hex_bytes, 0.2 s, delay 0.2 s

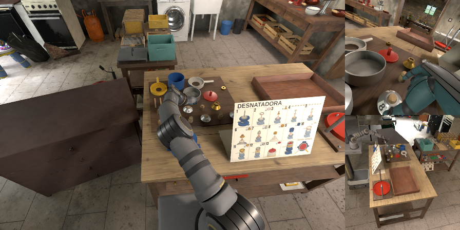R 97 663 668, -3 90 43, 99 -2 12, 50, tips 13 -3 104, 12 82 105, 5 37 62. Base. Head -6 49. Camera 741, 0 75 66, 100 0 0

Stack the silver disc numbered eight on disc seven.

80080080080080080063C800800800800800800800800800800800800800800
